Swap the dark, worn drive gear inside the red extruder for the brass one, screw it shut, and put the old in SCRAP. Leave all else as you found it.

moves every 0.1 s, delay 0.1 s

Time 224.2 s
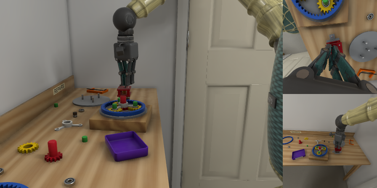C515 R487547480503600505414500551007e577427523

R505500500
R504500500
R504501500
R503502500
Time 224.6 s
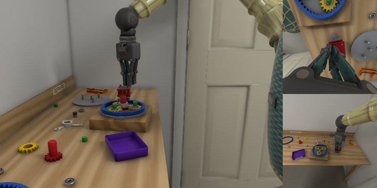C515 R488547480503600505414500552007e579426523

R501503500
R500503500
R500503500
R500503500
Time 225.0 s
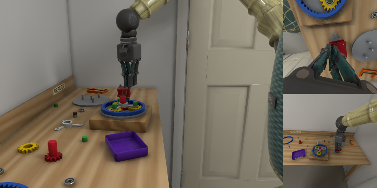C515 R489548480503600505414500552007e579427523

R500504499
R500500500
hold
hold
